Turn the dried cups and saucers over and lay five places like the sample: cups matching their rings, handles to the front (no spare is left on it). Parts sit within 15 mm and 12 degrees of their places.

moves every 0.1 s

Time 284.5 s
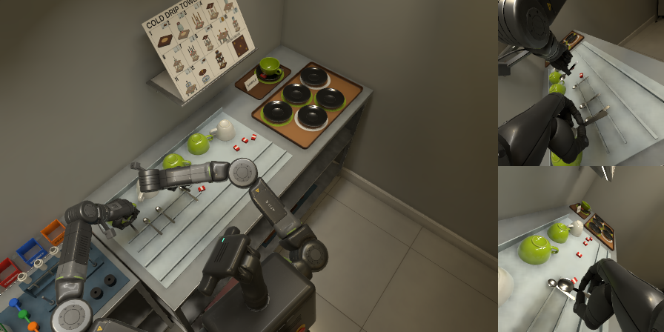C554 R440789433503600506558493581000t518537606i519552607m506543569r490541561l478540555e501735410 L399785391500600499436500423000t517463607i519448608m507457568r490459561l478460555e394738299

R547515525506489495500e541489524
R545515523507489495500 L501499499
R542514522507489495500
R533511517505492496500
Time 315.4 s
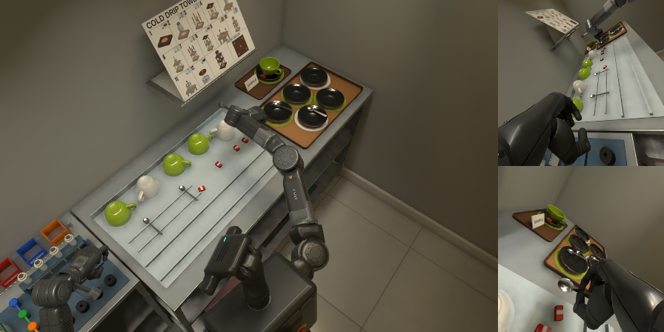C554 R512796520515598516566478572000t517537607i519552608m507544568r490541561l478540555e540750433 L388778351506598521481521404007t517469606i518438608m506457574r490460566l478461560e392782258

B504477500
B505469500
R502500501 B506462500
B506456500
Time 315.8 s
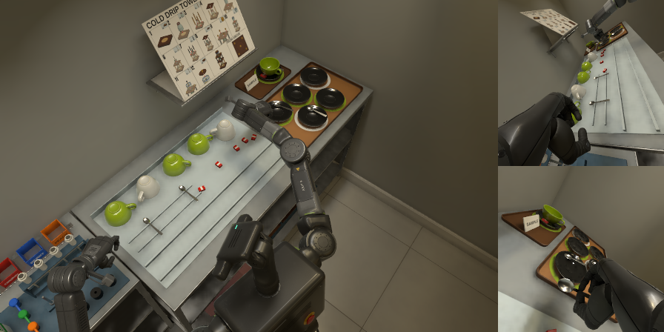C554 R520796530515598516566479572000t517537607i519552608m507544568r490541561l478540555e548750443 L396778361506598520481521404007t517469606i518438608m506457574r490460566l478461560e400782269

B507450499
Rt500504498i500499500r500500499 B508445499
B509440500
B510436500
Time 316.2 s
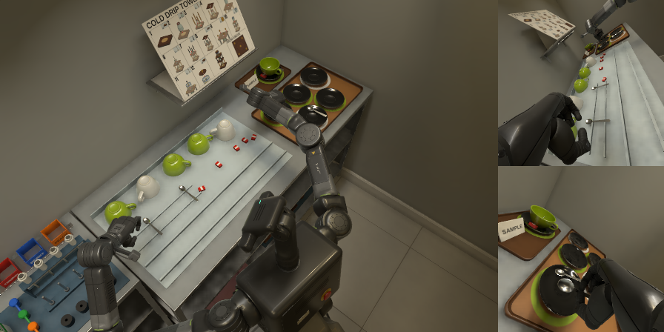C554 R536796549514598516566479572000t517537607i519552608m507544568r490541561l478540555e563750461 L411778379506598521481521404007t517469606i518438608m506457574r490460566l478461560e415782287

B510433500
B511431500
B511430500
B510429499
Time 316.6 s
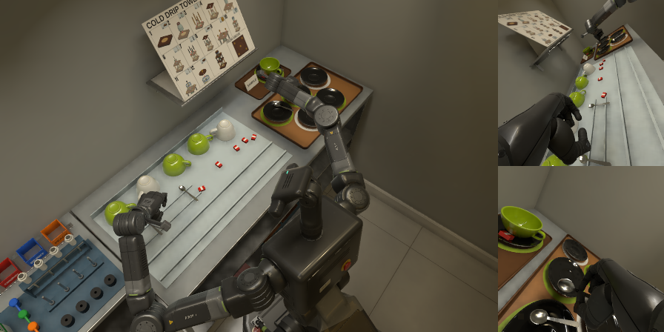C554 R555796572514598516566479572000t517537607i519552608m507544568r490541561l478540555e582750484 L431777403506598520481521404007t517469606i518438608m506457574r490460566l478461560e434782310

B510430499
B510432500
B510434500
B510437500
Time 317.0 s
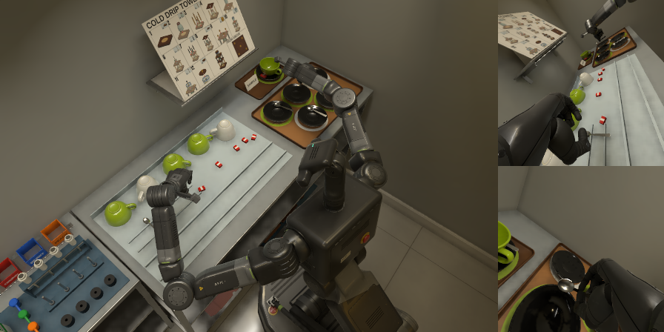C554 R575796595514598516566479572000t517537607i519552608m507544568r490541561l478540555e602750508 L450777426506598520481521404007t517469606i518438608m506457574r490460566l478461560e454782333

B509441500
B508445500
B507451500
B507456500
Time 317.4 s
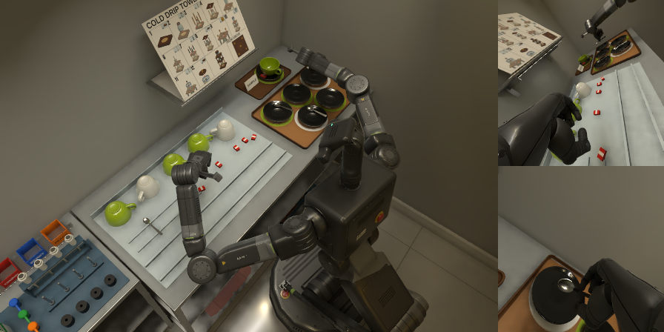C554 R590797614514598515566479572000t517537607i519552608m507544568r490541561l478540555e617750526 L466777445506598520481521404007t517469606i518438608m506457574r490460566l478461560e469782352

B506463500
B504471500
B503479500
B502486500
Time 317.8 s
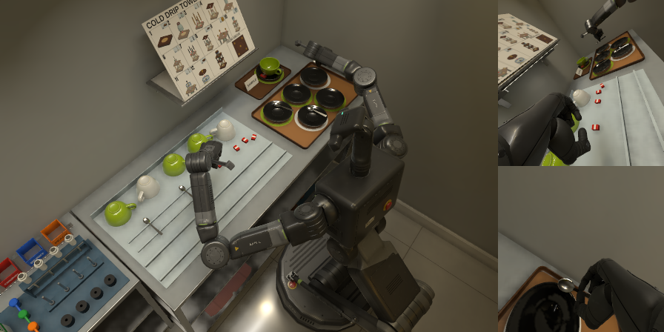C554 R599797625514598515566479572000t517537607i519552608m507544568r490541561l478540555e626750537 L475777456506598520481521404007t517469606i518438608m506457574r490460566l478461560e478782363

B501493500
hold
hold
hold
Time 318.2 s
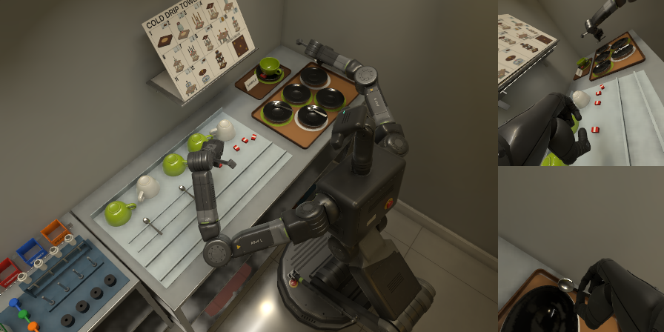C554 R600796626514598516566479572000t517537607i519552608m507544568r490541561l478540555e627750538 L475778457506598520481521404007t517469606i518438608m506457574r490460566l478461560e479782364

hold
hold
hold
hold
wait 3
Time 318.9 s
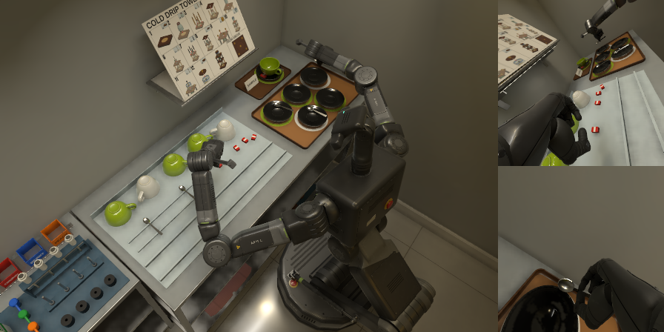C554 R600796626514598516566479572000t517537607i519552608m507544568r490541561l478540555e627750538 L475778457506598520481521404007t517469606i518438608m506457574r490460566l478461560e479782364

R498513502500499500500 L495505497498494504500t500503500i499496499
R496526505 L490511494495487508500t500507500i499493499
R494533505500499500500 L487515493494484509500
R494530505501498500500 L487515493494485509500
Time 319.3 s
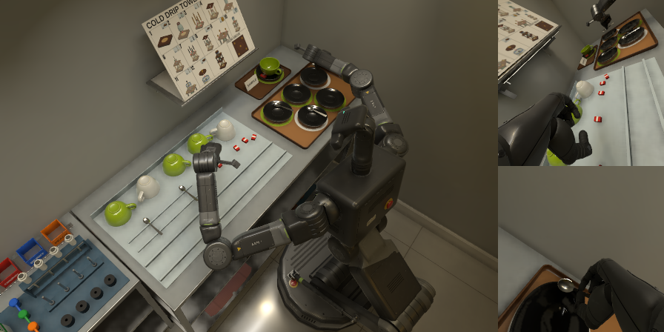C554 R598805628514598516565479573000t517537607i519552608m507544568r490541561l478540555e623755538 L471782455495599515494514401015t517475606i517432607m506457574r490460566l478461560e480780361

R496523503 L487514493494485509500
R499515501 L488514493494484510500
R500507500 L488514493495484510500
R501505499 L487515493494485510500
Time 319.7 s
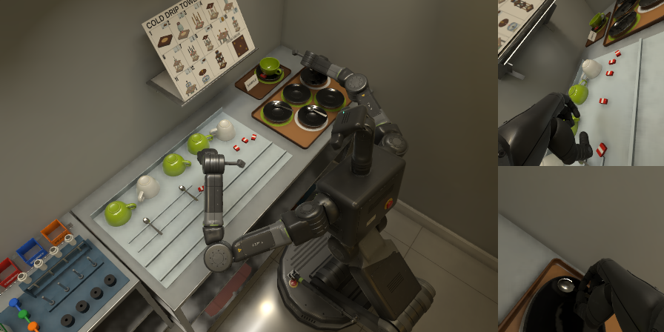C554 R597813629514598516564478574000t517537607i519552608m507544568r490541561l478540555e620760538 L465788452480598503515506401017t518476606i517431607m506457574r490460566l478461560e480779358

R501503499 L486514494494485510500
R501503499 L487514494494485510500
L487514494494485509500
R501500499t501502499 L488514494495485509500
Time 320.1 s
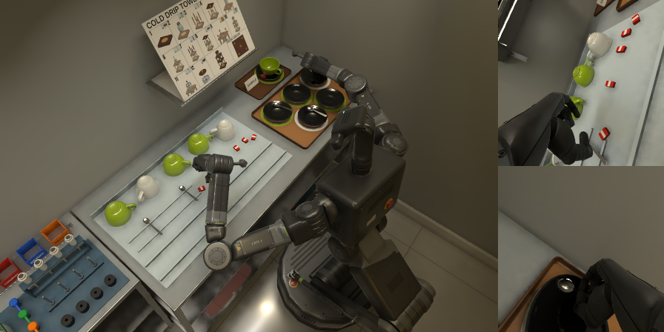C554 R597815629514598517564478574000t517537606i519552608m507544568r490541561l478540555e620761538 L459795448468594489536501407017t517476606i517431607m506457574r490460566l478461560e480781360

Rt500501500i500499500 L490511495496488507500
Rt500499500i500501500 L494507497497493505500
Rt500498500 L497502499498497503500
Rt500497500i500502500
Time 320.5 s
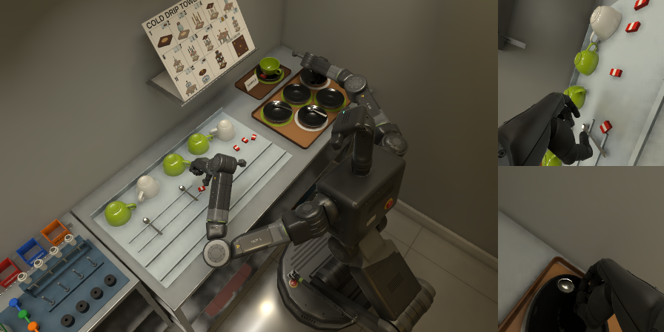C554 R597815629514598516564478574000t517536606i519553608m507544568r490541561l478540555e620761538 L455798447463591480547500412017t517476606i517431607m506457574r490460566l478461560e480782362

Rt500497500i499503500 L501499499
Rt500494502i499508500m500500501r500500501l500500501
Rt500495500i499508500m500500502r500500502l500500502
Rt500498500m500499503r500499503l501499503
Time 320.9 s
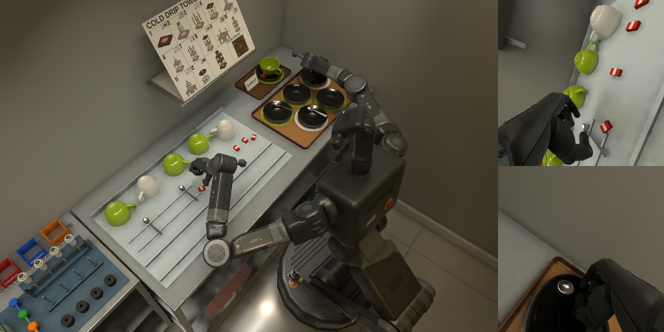C554 R597815629514598516564478574006t517531607i518560608m507544569r490541562l478540556e620761538 L455798447462590480547500412017t517476606i517431607m506457574r490460566l478461560e480782362

Rm500499503r500499503l501499503
Rt501501500m500500504r500500502
R501497499r500500502
R501494499l500500501
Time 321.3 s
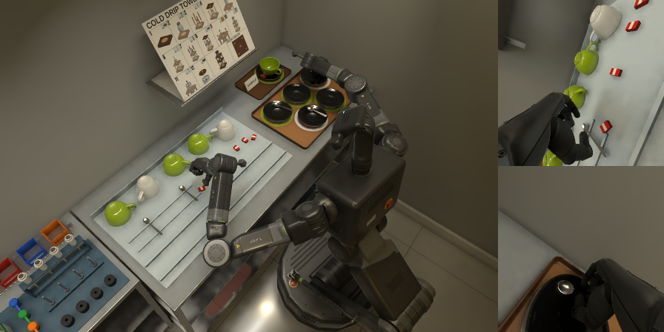C554 R597815629514598516564478574007t517531607i518562608m507543574r490540565l479539559e620761538 L455798447462590480547500412017t517476606i517431607m506457574r490460566l478461560e480782362

R501488499
R500482499
R500473498
R499466496t500498499i500503499
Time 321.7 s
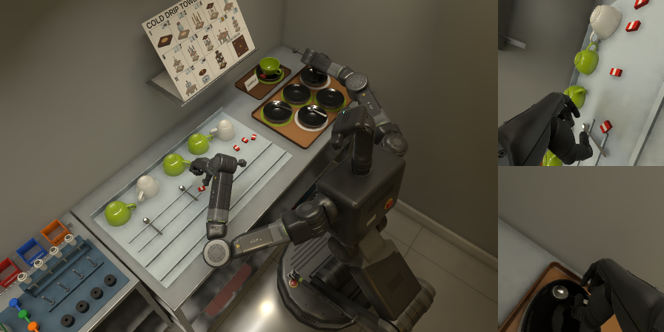C554 R596808629514598516564478574007t518531607i518562608m507543574r490540566l478539560e621758538 L455798447462590480547500412017t517476606i517431607m506457574r490460566l478461560e480782362

R494466489500499501500t499493501i499507499
R486474480500499502500
R477486469500498503500t499495500
R470495461499498503500
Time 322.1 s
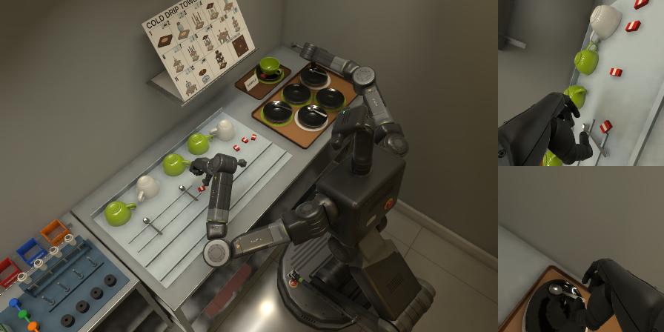C554 R591797621511598517563480575017t517525607i517569607m507543574r490540566l478539560e626749538 L455798447462590480547500412017t517476606i517431607m506457574r490460566l478461560e480782362

R467499458499498504500t500500499
R465500457500498504500
R465500456500497504500
R466500456499497504500
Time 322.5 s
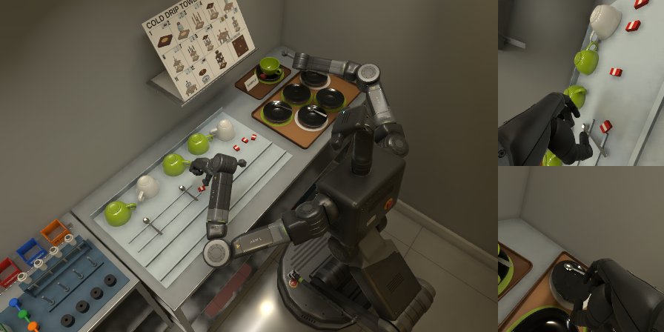C554 R576798603506598517561483577017t517525606i517569607m507543574r490540566l478539560e628745537 L455798447462590480547500412017t517476606i517431607m506457574r490460566l478461560e480782362

R466500456499498504500
R465500456499498504500
R465500456500497504500
R467500457500497504500
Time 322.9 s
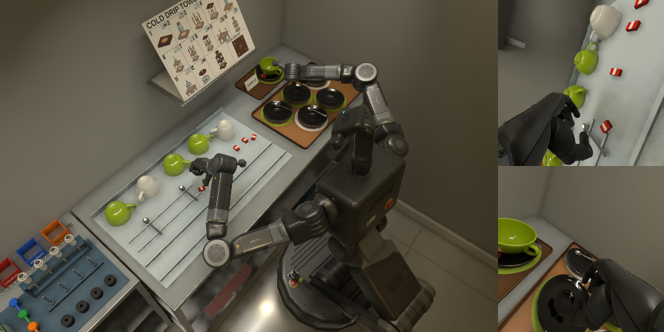C554 R562798585500598517559486579017t517525606i517569607m507543574r490540566l478539560e623744536 L455798447462590480547500412017t517476606i517431607m506457574r490460566l478461560e480782362

R466501457499497504500e479496494
R466500458499498504500e476495492
R466500457499498504500
R466500456500497504500
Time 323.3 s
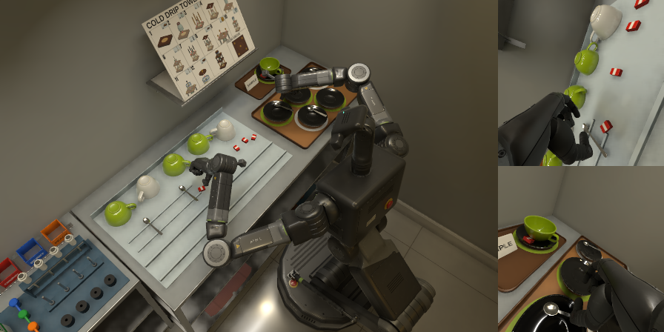C554 R547798566493598517557490581017t517525606i517569607m507543574r490540566l478539560e614742533 L455798447462590480547500412017t517476606i517431607m506457574r490460566l478461560e480782362

R467501457500497504500
R466500458500497505500
R467500458499497504500e470497485
R467500457499498504500e468491480
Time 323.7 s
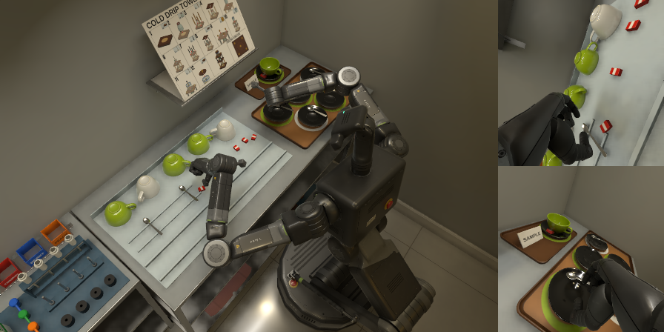C554 R532799548487598516554494584017t517525606i517569607m507543574r490540566l478539560e602742528 L455799447462590480547500412017t517476606i517431607m506457574r490460566l478461560e480782362

R467499458500498504500
R467499457500497504500
R467500458500497504500
R466500457500497505500
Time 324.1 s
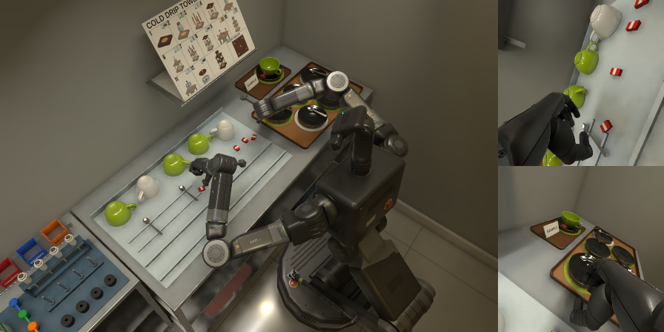C554 R518799529481597516551496586017t517525606i517569607m507543574r490540566l478539560e589740518 L455798447462590480547500412017t517476606i517431607m506457574r490460566l478461560e480782362

R467500458500497505500e470517479
R469500459500498504500e472525480
R475500468499498503500e476520481
R484500479
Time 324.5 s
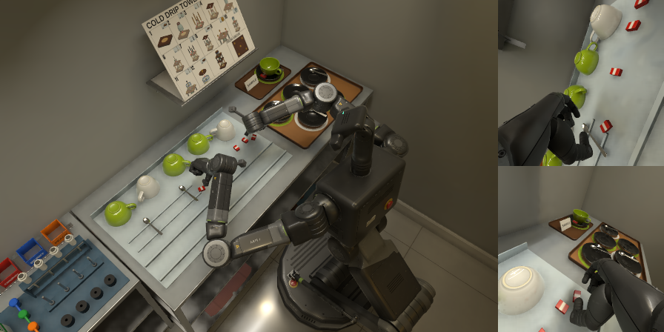C554 R504800513476596514549499587017t517525606i517569607m507543574r490540566l478539560e578748509 L455799447463591480547500412017t517476606i517431607m506457574r490460566l478461560e480782362

R493499490500499502500
hold
hold
hold
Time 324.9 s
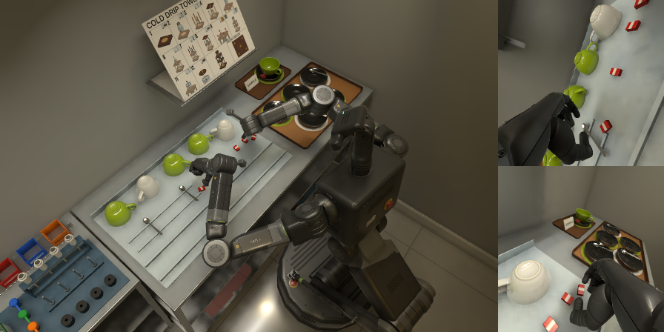C554 R502800510474596514548500588017t517525606i517569607m507543574r490540566l478539560e576748507 L455798447462590480547500412017t517476606i517431607m506457574r490460566l478461560e480782362

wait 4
L502499501
hold
hold
hold
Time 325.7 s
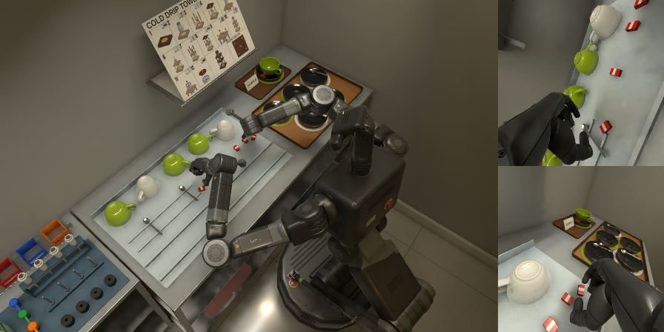C554 R502800510474596514548500588017t517525606i517569607m507543574r490540566l478539560e576748508 L455799447462590480547500412017t517476606i517431607m506457574r490460566l478461560e480782362

R498512502 L499512498
R495526504500501500500e493522497 L497527497
R494533504e492530497 L496533496
R495529503e494526497 L497530496500501500500
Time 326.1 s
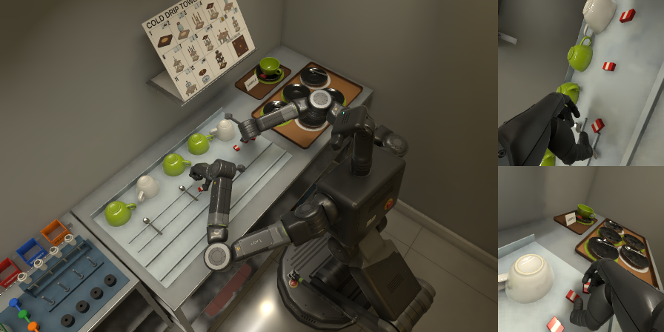C554 R500809511475596514549500587017t517525606i517569607m507543574r490540566l478539560e574755507 L454808446463590480547500412017t517476606i517431607m506457574r490460566l478461560e481784359

R498521503e496519498 L499521497
R500514501t500503500i500498500e497514498 L500514498t500497500i500502500
R501509500t501505500i501495500e498510498 L501509500t500495500i500505500
R501507500 L501507500
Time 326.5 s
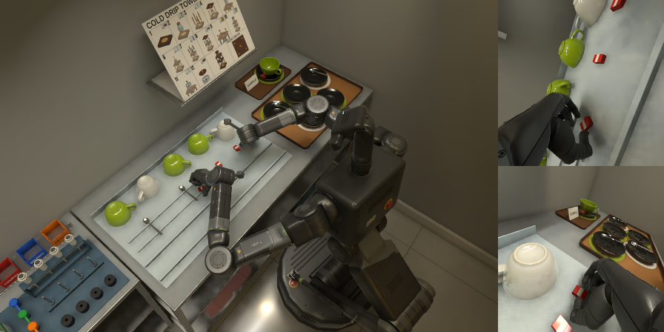C554 R499816512474596514549500587013t517527606i517567607m507543574r490540566l478539560e574761507 L453816445462591480546500411014t518474606i517433607m506457574r490460566l478461560e483785356

Ri500495500 Lt500497500i501505500
R502501500i500495500 L501501500t500498500i501505500
Rt500501500 Li501505500
Rt500502500i501495500 Lt500498500i500505500
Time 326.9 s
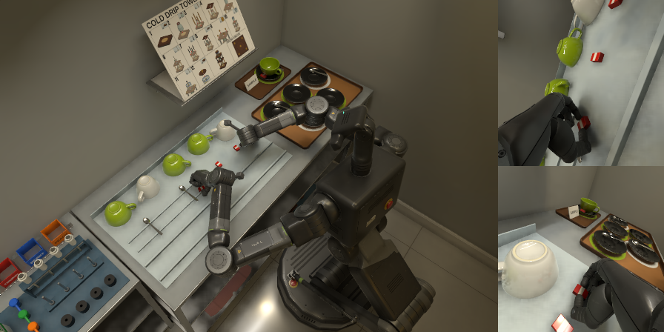C554 R499817512474596514549500587007t518530606i518562608m507543574r490540566l478539560e574762507 L453817445462591480546500411007t518470606i518438608m506457574r490460566l478461560e483786356

Rt500503500i501495500 Lt500497500i500505500
Rt500500499i500499500 Lt500500499i500501499
Rt500501499i500499499m500500498r500500498l501500498 Lt500499499i500501499m500500498r500500498l501500498
R501498500m500500497r500500497 L501497500t501498498i501503498m501500497r500500497
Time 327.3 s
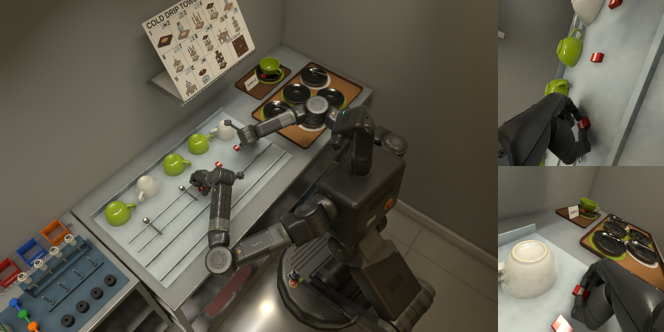C554 R499817512474596514549500587006t518530606i518560608m507543574r490540565l478539559e574762507 L453817445462591480546500411007t517470606i518440608m506457573r490460565l479461559e483786356

R501491499t500504499i500497499m500500497l501500497 L502491500t500497499l501500497
R501482499t500503499m500500497r500501498 L502482500m500500497r500499497
R502471500m500500497r500501498l500501498 L502471500l500500498
R503463502r500501498 L503462501500501501500m500499498l500499498
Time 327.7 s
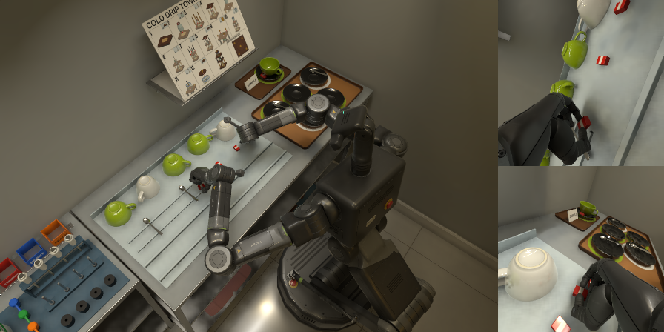C554 R499811512474596514549500587005t518531607i518560608m507543570r490541562l479539556e574758507 L453810445462591480546500411005t518468606i518440608m506457570r490459562l479461556e482784357

R509464508 L508463508499503501500
R516470516498500501500l500500499 L514470517498505500500
R526482528497500503500e528485528 L523481529497509500500
R535491537496500504500e538486535 L531490538496512501500
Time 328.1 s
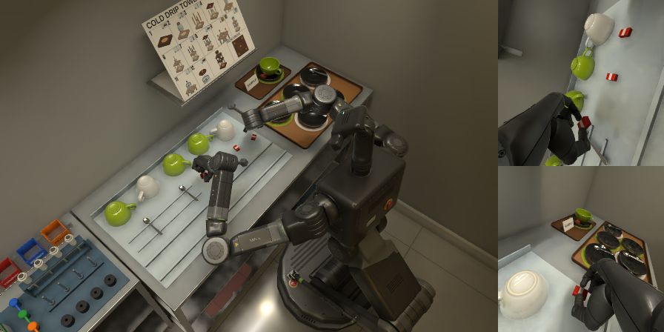C554 R505799519472595512549503587005t518532607i518560608m507543569r490541561l478540555e581751514 L458798452461590481539498408006t518468606i518440608m507456569r490459561l479460555e479784368

R540496541496500504500e545492536 L536496542496514501500e495504546
R542497542495500503500 L538497543496514501500e498502547
R542498542495500503500 L537497543496514500500e501501549
R541497542496501504500 L537497544496515500500
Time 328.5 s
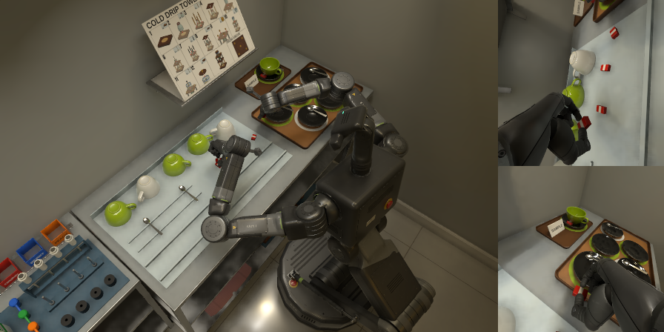C554 R521798537468594506548511587005t518532607i518560608m507543569r490541561l478540555e601749529 L473797471456589484520492402006t518468606i518440608m507456569r490459561l479460555e477785388

R540498542496501504500 L537498543496515501500
R541498542496500503500 L537498544496515501500
R542499542496500503500 L537497544496514501500
R541498542496500504500 L537497544496514500500
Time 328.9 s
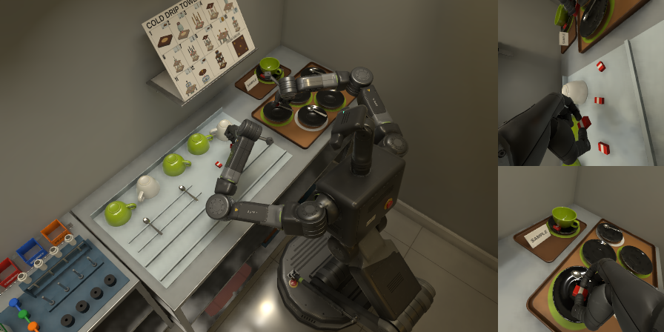C554 R537798555463593500548519586005t518532607i518560608m507543569r490541561l478540555e622750537 L487797490453587488499486401006t518468606i518440608m507456569r490459561l479460555e481784408

R541498542495500504500 L537498543496515500500
R540498541495500504500 L536498542496515501500
R540498541496501503500 L536497543496515501500
R540498541496501503500 L536497543496514500500
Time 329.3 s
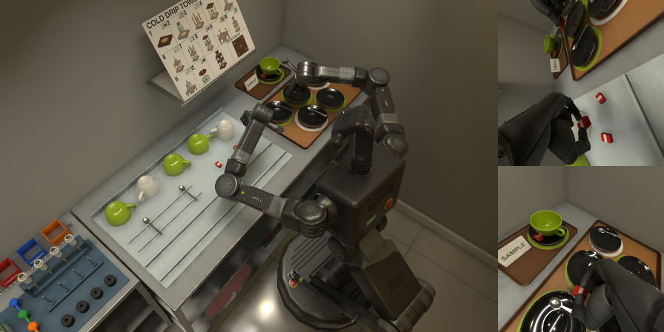C554 R554797573458590494547527584005t518532607i518560608m507543569r490541561l478540555e640753540 L502796509450586492478479405006t518468606i518440608m507456569r490459561l479460555e489781428

R540498542496500504500 L536498543496514500500
R540498542496500504500 L535498542497515501500
R540498541496500504500 L535497542497515500500
R539497541497501504500 L535497542497515500500e536480534
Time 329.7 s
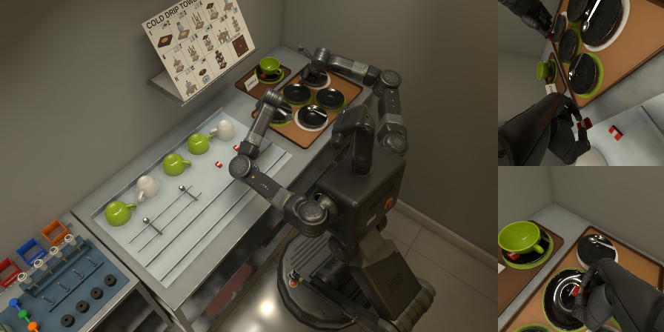C554 R570797591453587488545536582005t518532607i518560608m507543569r490541561l478540555e652756539 L517795528449586498459473413006t518468606i519440608m507456569r490459561l479460555e502776444

R539497541497501503500 L536498542496515500500e539470532
R538497539496500503500 L534497540496514501500e541465529
R530498530497500503500 L526497531498511500500e536471522
R520499519 L516498520499507500500e527481514
